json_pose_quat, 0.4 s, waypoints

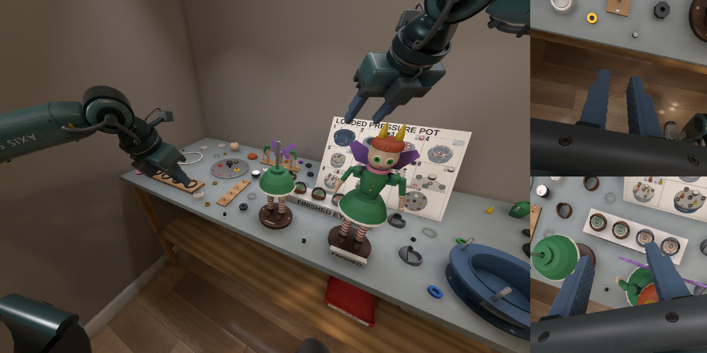R 540 -99 1102, 55 15 -82, 25 -97 -1, 52. L 439 315 945, 40 -11 -91, -26 -96 0, 18. Base. Camera 116 20 1199, 82 19 -54, 22 -97 0
{"right": {"position": [0.540, -0.099, 1.102], "rotation": [0.043, -0.947, -0.119, -0.295], "gripper": 0.052}, "left": {"position": [0.439, 0.315, 0.945], "rotation": [0.028, 0.968, -0.131, 0.212], "gripper": 0.018}, "base": [0.000, 0.000, 0.000]}

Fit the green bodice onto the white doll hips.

{"right": {"position": [0.578, -0.242, 1.060], "rotation": [-0.014, -0.949, 0.060, -0.310]}}
